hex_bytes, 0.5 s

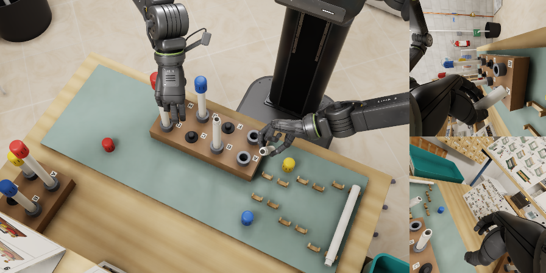R -80 851 515, 0 100 1, 0 1 -100, 43, tips 13 12 105, 20 67 105, 6 67 105, -8 34 55, -18 33 49. L 134 1014 486, -56 65 -52, 74 10 -67, 17, tips 13 -22 104, 21 -52 106, 6 -52 105, -8 -36 48, -18 -35 43. Base. Camera 1155, -2 89 46, 100 3 0

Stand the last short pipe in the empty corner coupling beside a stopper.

B13BEEB1F7F9812AD477580080080080080080080080080080080080080C7FF8048135DF6A3898385940FB1800800800800800800800800800800800800800800800800800800
